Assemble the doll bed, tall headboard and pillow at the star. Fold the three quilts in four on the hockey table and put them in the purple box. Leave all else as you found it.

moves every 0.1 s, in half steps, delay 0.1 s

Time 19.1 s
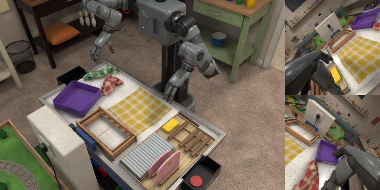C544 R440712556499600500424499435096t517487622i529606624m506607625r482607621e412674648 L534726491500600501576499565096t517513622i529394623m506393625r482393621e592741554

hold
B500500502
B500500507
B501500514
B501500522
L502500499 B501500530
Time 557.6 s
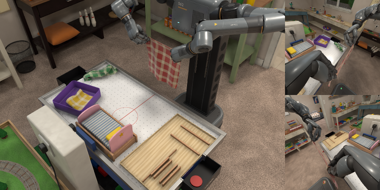C544 R500691562570571513493525403000t516539624i524551625m506548625r487548621e471648669 L540691522512571570596475509000t515461624i524451625m506450626r487452621e646633492

hold
hold
hold
hold
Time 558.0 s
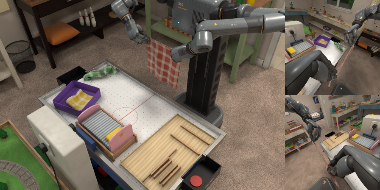C544 R500691562570571513493525403000t516539624i524551625m506548625r487548621e471648669 L540691522512571570596475509000t515461624i524451625m506450626r487452621e646633492

hold
hold
hold
hold
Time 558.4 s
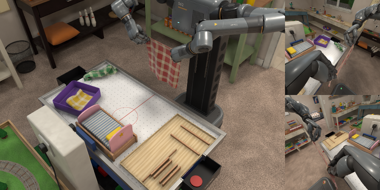C544 R500691562570571513493525403000t516539624i524551625m506548625r487548621e471648669 L540691522512571570596475509000t515461624i524451625m506450626r487452621e646633492

hold
R500508500 L500508500
R500516500 L500516500
R500524500 L500526500
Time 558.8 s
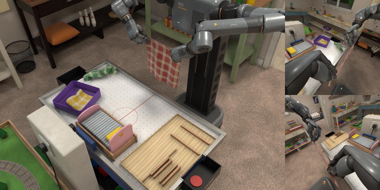C544 R500691562570571513493525403000t516539624i524551625m506548625r487548621e471648669 L540691522512571570596475509000t515461624i524451625m506450626r487452621e646633492

R500532500499500503500 L500534500498500501500
R502542499 L500542500
R502550499498500501500 L502550499498500501500
R499554498496500502500 L499554498497502504500
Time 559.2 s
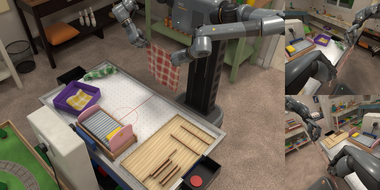C544 R501698561569571513493524403000t516539624i524551625m506548625r487548621e470651669 L540698522511571569597476509000t515461624i524451625m506450626r487452621e645635491

R498554496497500504500 L498552496
R498554496 L498552496496500502500
R495552496497500504500 L495552496496498502500
R488548490495508507500 L490548489492492506500
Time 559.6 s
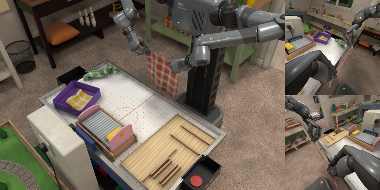C544 R500710561568572512493523403000t516539624i524551625m506548625r487548621e469658668 L540710522511573568597477509000t515461624i524451625m506450626r487452621e642638488

R483542484493514513500 L484542481489486508500
R477532478491516514500 L478534475487484509500
R473526474491516514500 L472526472487484509500
R468524469490516512500 L467522467489484508500
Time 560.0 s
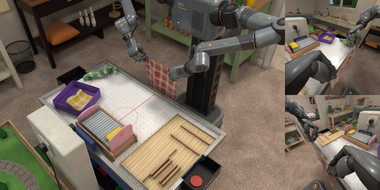C544 R497719557563577503483517403000t516539624i524551625m506548625r487548621e469662668 L536720518502578563597483518000t515461624i524451625m506450626r487452621e641641486

R465522468490516512500 L466520466489484508500e486508491
R465522467493516513500 L468520465489484508500
R465520467495514512500 L467520467489486506500
R467518467496514509500 L467520467489486506500
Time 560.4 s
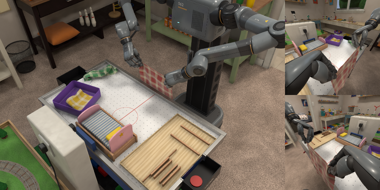C544 R488725549555583490470509405000t516539624i524551625m506548625r487548621e469670666 L528725510489583555594491532000t515461624i524451625m506450626r487452621e637645484

R466520466496514509500 L466518466489486506500
R465518467494514510500 L467516463490486507500
R465518467494514510500 L465516464492486506500
R465516467496514509500 L465514464491486505500
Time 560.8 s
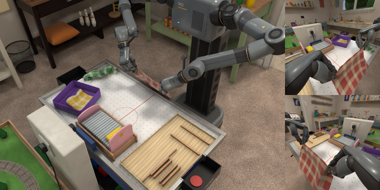C544 R481729542549586483461504408000t516539624i524551625m506548625r487548621e468676663 L521729503482586548592496540000t515461624i524451625m506450626r487452621e635651482

R465514467496512509500 L465514464489486506500
R465512467494512510500 L465512464489488506500
R465512464494514510500 L465512464491488505500
R465510464496512509500 L463510463491490505500
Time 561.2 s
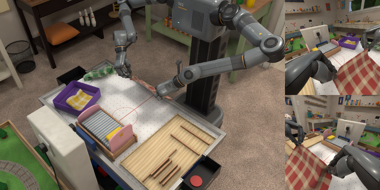C544 R473732534541588476453497412000t516539624i524550625m506548625r487548621e469684658 L513732495475588540587502549000t515461624i524451625m506450626r487452621e632660481

R464508465497508508500 L463510463493492504500
R463508463498506505500 L463506463495492503500
R463508463498506505500 L463506463495494503500e472512494
R463506463498506505500 L463506463495494503500
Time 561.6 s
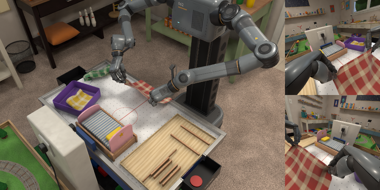C544 R466734526535589471447493415000t516539624i524550625m506548625r487548621e469690651 L505734487470589534584507554000t515461624i524451625m506451625r487452621e626666480

R463506463498506505500 L463506463495494503500
R461506464497506506500e495510464 L463506463495494503500
R462506466497506506500 L463504463495494503500
R463506463497506506500 L463504463493494504500
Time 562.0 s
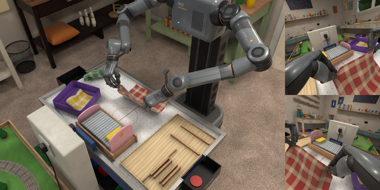C544 R457736518530590468444490418000t516538624i524550625m506548625r487548621e468693643 L497736478468590530581510557000t515461624i524451625m506451625r487452621e619669479

R465506464497508506500 L465504464493492504500
R471504470494510510500 L470506468489490506500
R479504482493510513500 L480504479486490507500
R503504505493506513500 L505502506487494509500
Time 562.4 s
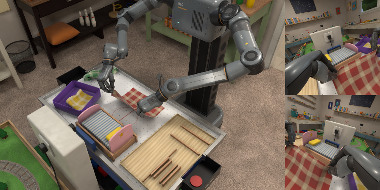C544 R450737510523590464440484421000t516538624i524550625m506547625r487548621e468697636 L490737470464590523578516561000t515461624i524451625m506451625r487452621e613674479

R527500526492502511500 L528500528489500508500
R535496536491500509500 L535500533492500506500
R530496532494498505500 L529498530494500505500e534512509
R522500520497498504500 L520500521
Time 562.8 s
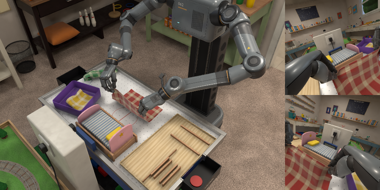C544 R453737513515590459440475424000t516538624i524550625m506547625r487548621e473702642 L493737473459590514575525561000t515461624i524451625m506451625r487452621e620681482

R514502513 L514502513499502503500
R508502507498500501500 L508502507
hold
hold
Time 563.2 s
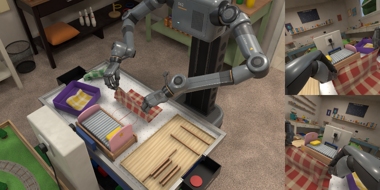C544 R456737517514589457441472424000t516538624i524550625m506547625r487548621e476703646 L496737477457589513575528560000t515461624i524451625m506451625r487452621e624682483

L500500500
L500500500
hold
hold
